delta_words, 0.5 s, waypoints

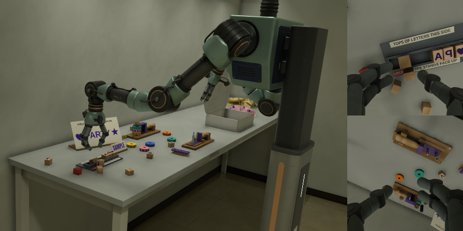R 188 325 1929, -30 91 30, -14 26 -95, 38, tips 0 -28 146, 12 27 147, -12 27 147. L -290 494 1498, 0 100 0, 72 0 69, 38, tips 0 28 145, 12 -27 147, -12 -27 146. Base. Camera 1346, 2 22 97, 100 -8 0

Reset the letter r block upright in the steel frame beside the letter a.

R left 1 near 1 tipaway 0 open 1t500500500i500500500m500500500 L left 3 down 45 tipaway 0 open 1t500500500i500501500m500500500
